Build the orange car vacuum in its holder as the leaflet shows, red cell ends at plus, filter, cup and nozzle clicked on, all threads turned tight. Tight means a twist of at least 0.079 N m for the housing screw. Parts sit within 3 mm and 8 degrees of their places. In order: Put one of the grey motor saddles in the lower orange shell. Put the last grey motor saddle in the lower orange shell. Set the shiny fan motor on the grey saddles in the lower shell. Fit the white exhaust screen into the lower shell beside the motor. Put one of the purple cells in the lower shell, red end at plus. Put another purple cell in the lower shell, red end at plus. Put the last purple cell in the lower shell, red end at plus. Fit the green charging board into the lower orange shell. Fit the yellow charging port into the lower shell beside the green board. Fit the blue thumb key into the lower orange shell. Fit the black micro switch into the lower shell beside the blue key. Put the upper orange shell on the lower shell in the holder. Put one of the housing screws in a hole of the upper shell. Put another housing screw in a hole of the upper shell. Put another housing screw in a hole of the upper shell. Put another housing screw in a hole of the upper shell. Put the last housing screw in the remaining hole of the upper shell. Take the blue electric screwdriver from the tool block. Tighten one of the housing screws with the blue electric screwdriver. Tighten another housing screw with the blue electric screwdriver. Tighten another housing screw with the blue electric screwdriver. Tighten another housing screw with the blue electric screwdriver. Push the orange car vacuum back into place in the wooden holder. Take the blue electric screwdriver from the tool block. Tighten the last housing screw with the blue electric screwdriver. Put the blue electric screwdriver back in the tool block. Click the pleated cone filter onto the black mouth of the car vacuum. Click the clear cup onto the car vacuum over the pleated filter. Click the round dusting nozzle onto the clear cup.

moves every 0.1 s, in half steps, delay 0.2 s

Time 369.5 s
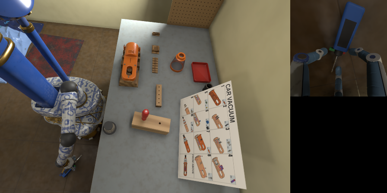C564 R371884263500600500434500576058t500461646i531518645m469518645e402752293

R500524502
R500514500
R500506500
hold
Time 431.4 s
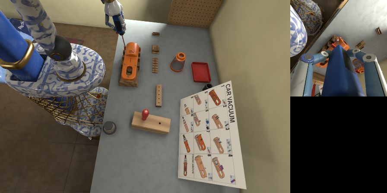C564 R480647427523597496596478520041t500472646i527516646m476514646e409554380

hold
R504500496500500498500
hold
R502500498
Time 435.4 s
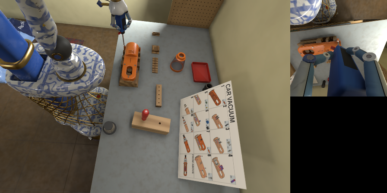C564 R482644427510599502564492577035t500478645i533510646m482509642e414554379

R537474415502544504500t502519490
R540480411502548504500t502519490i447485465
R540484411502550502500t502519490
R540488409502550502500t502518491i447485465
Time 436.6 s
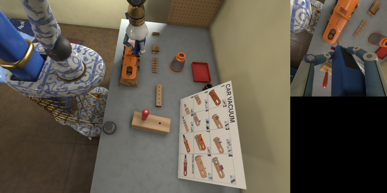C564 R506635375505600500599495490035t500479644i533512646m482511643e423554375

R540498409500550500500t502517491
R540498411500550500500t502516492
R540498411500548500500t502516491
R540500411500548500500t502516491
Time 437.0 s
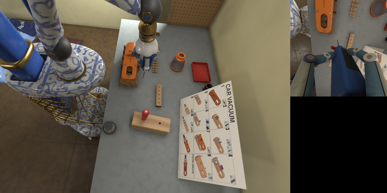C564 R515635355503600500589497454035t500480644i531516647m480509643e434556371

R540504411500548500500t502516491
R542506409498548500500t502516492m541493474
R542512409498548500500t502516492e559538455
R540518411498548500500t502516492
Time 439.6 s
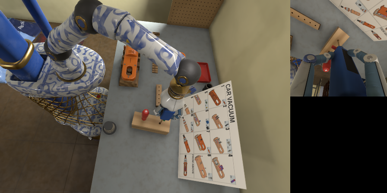C564 R536648305494599489494488401035t500480644i528518646m478508644e469578353

R498522500t502517491
R500528500t502517491
R500534500t502517491
R500538500t502517491i453477462
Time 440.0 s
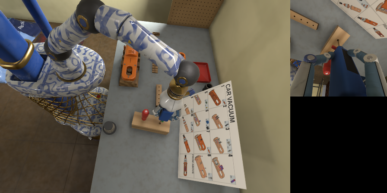C564 R536652305492599487492487401035t500480644i528518646m478508644e470578354

R500538500t502517491
R500532500t502517491
R500526500t502517491m541496476
R498516502t502517491
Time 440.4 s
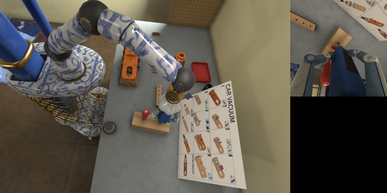C564 R536661305492599487492487401035t500480644i528518646m478508644e472580354

R500506500t502517491
R500498500t502517491
Rt502517491
Rt502516491i455476464m540494477
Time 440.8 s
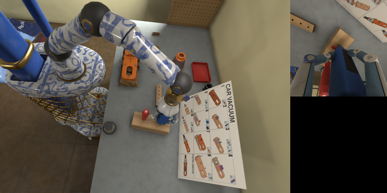C564 R536665305492599487492487401035t500480644i528517646m478508644e473581353

R498500500t501508497i474488488m521496492
Rt500500499i499500500m501500500
Rt500499500i500501500m499501500
Rt500499500i501501500
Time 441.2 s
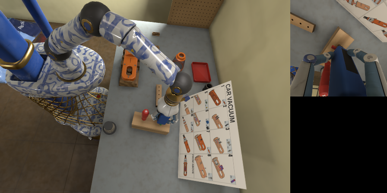C564 R536665305492599487492486401036t500479645i529517646m478507644e472580353

R500500500t500499500i500501500m499502500
Rt500497500i501501500m498502500
Rt500487501i507504500m491509501
Rt500481502i514508500m484514502
Ri511506500m488511502
Rt500490501i505502500m493506501
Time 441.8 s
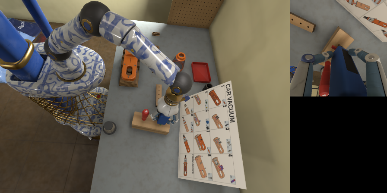C564 R536665305492599487492486401046t500473645i532520646m473511645e472580354

Rt500496500i499498500
Ri496497500m500501500
hold
hold
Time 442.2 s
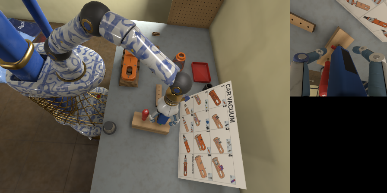C564 R536665305492599487492486401074t500457647i542524647m462521646e472580353

R500496500
R500492500
R500484500
R500476500
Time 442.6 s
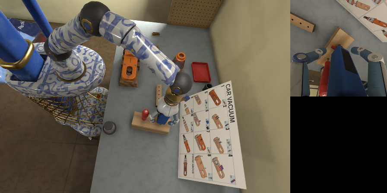C564 R536665305492599487492486401072t500456647i539522647m462522646e472580353

R500466500
R500454500
R500436500
R500420500
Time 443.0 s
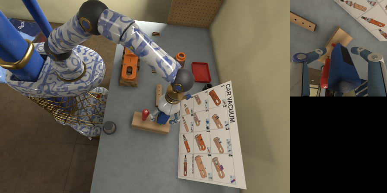C564 R536660305492599487492486401072t500456647i539522647m462522646e471579354

R500424500
R500444500
R500466500
hold
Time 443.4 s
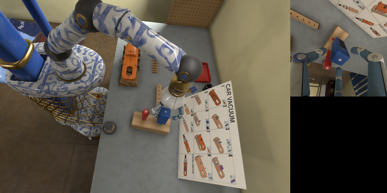C564 R536644305493599487492486401072t500456647i539522647m462522646e469577354

hold
hold
R498498500500498500500
R488496499502490500500t500505500i496498500m504498500
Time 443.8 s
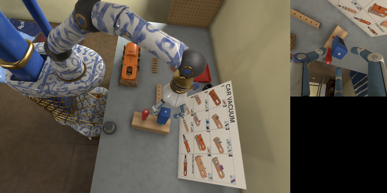C564 R536640305492599487492486401072t500456647i539522647m462522646e469577354

R472492499502478500500
R449484496502460502500t500501500i499500500m501500500
R431478496504446504500t500510498i487493497m512493497
R423476495504440504500t500501500i498499500m501499500
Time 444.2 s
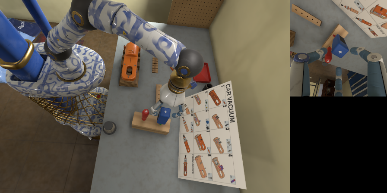C564 R533639305494599487500487401066t500460647i536521647m464521646e466574354

R423476495504440504500t500509498i490494498m510494498
R423482497504440504500t500496501i504502501m496502501
R423492495502438504500m496502501
R425508494502438504500
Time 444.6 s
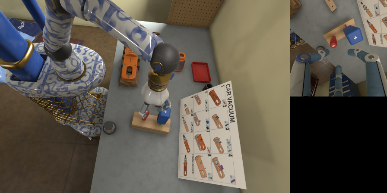C564 R517634304497599488542490410054t500464646i530518646m470517646e451564356

R425524496502440504500
R427542496500442504500
R431558496500444504500
R433570495500446504500
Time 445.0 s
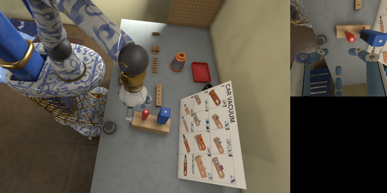C564 R501636303501599490578493438061t500461647i533519646m466519646e437558360

R435574495500446502500
R433576495498446502500
R433576495498448502500
R437580495498450502500
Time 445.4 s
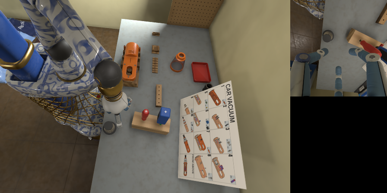C564 R486651302504600491597494476061t500461647i533519646m466519646e430556361

R445584496498456500500
R467570496498472500500
R487548495498488502500
R498526498
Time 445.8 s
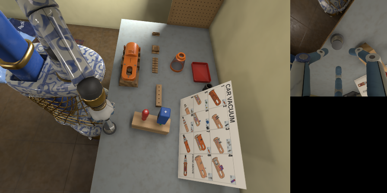C564 R472669301507599492599494513062t500461647i533519646m466519646e429557358

R500512500500500500500
R500504500
hold
hold
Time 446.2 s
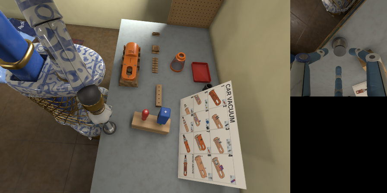C564 R471676300506599492598495519062t500461647i533519646m466519646e432558355

hold
R502510500
R506522499
R508538497500498500500
R508548497
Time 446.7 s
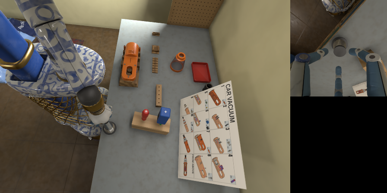C564 R471677300507599492598495518062t500461647i533519646m466519646e433558354

R506546497
R504536498
R502524498
R500514498
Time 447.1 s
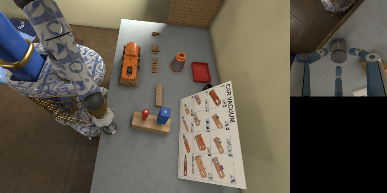C564 R473686300506600492598495519062t500461647i533519646m466519646e438562348

hold
R500500500
hold
hold
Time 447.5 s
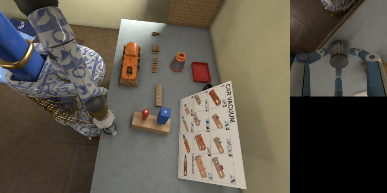C564 R473690299507599492598495519062t500461647i533519646m466519646e440563346

Rt500506500i496497500m505498500
Rt500511500i491495500m510495500
Rt500512500i490494500m510494500
Rt500512500i490494500m510494500
Rt500501500i501500500m510494500
Rt500508497i491493496m508495497
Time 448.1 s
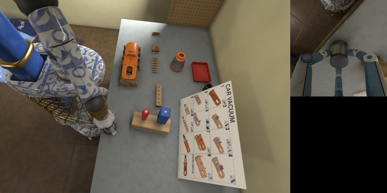C564 R473690299507599492598495519045t500470647i527516646m473516647e440563346

Rt500515493i481488491m516491491
Rt500519492i476486489m518489489
Rt500516494i480488491m515491492
Rt500516493i480487490m516490491
